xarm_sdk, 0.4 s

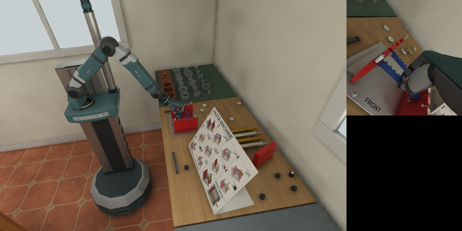R 125 584 82, 12 7 -99, -2 100 7, 0, tips 15 38 124, 16 55 125, 7 45 63. Base. Camera 1100 440 865, -78 8 -62, 17 98 -8
arm.set_servo_cartesian([125.1, 584.2, 82.2, 175.8, 7.1, -179.2])
arm.set_gripper_position(0)
arm.move_thumb(15.3, 38.1, 123.7)
arm.move_index(16.2, 54.8, 125.1)
arm.move_middle(6.6, 44.8, 62.9)
base.move(0.0, 0.0, 0.0)

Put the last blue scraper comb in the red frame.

arm.set_servo_cartesian([125.6, 582.0, 76.6, 176.2, 7.2, -178.6])
arm.set_gripper_position(2)
arm.move_thumb(17.4, 58.4, 115.6)
arm.move_index(20.6, 32.5, 114.5)
arm.move_middle(6.6, 44.9, 62.9)
base.move(-0.3, 0.0, 0.0)
